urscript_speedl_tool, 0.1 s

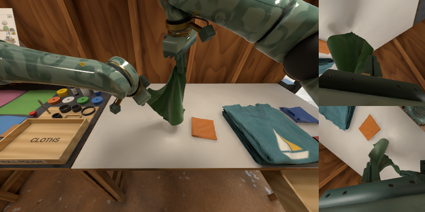R 78 158 391, 19 95 25, -59 31 -74, 2. L -60 255 386, 17 66 73, -62 -50 60, 2. Base. Head 0 40. Camera 1313, 0 65 76, 100 0 0

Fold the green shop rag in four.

speedl(in_tool([0.000, 0.031, 0.005, 0.03, -0.17, -0.44]), a=5) # right
rq_move(249) # right
speedl(in_tool([0.024, 0.042, -0.063, 0.25, 0.19, 0.42]), a=5) # left
rq_move(254) # left
set_base([0.000, 0.000, 0.00])
set_head([0.00, 0.00])
